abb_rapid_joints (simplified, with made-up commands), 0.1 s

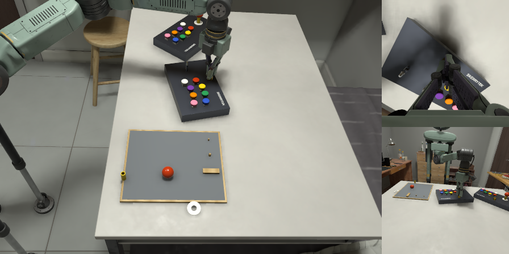R joints -42 106 99 59 72 91 -64, 863 136 66, 1 0 -100, 74 -67 1, 0. Torso joints 575. Camera 649 -707 789, 13 64 -76, 99 -11 7
MoveAbsJ [-41.6,106.4,98.8,58.8,71.5,90.7,-64.1], v10, fine, tool0;
g_MoveTo 0.0;
Set_torso [574.7];

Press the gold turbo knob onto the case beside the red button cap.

MoveAbsJ [-41.4,105.4,99.5,58.6,71.7,90.4,-64.0], v100, fine, tool0;
Set_torso [573.1];
